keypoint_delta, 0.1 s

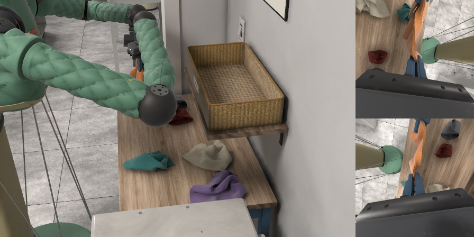R -170 732 1610, -15 96 23, 83 0 55, 5. L -203 767 1728, -5 87 -48, -99 -12 -11, 3. Base. Camera 1871, -2 52 86, 100 3 0

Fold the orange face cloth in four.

R494498498509499511503499501 L498486502511507509503505508 B500500500
